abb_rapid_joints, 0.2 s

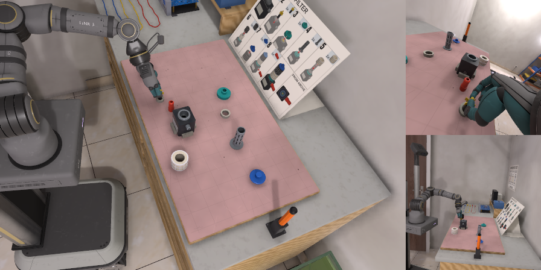R joints 78 -69 92 108 32 63 101, 437 155 54, 34 2 -94, 6 -100 0, 0, tips 15 30 90, 16 45 92, 5 36 59. Torso joints 505. Camera 420 -524 856, 14 53 -84, 99 -13 9
MoveAbsJ [78.3,-68.7,92.1,107.8,31.6,62.8,101.2], vmax, fine, tool0;
g_MoveTo 0.0;
Set_thumb [14.7,30.3,90.1];
Set_index [16.2,45.3,92.1];
Set_middle [5.3,36.5,58.6];
Set_torso [504.6];

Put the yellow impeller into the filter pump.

MoveAbsJ [78.0,-65.4,87.7,107.3,28.7,63.9,97.2], vmax, fine, tool0;
g_MoveTo 0.4;
Set_thumb [14.4,32.6,89.7];
Set_index [16.6,42.4,90.7];
Set_middle [5.3,36.4,57.4];
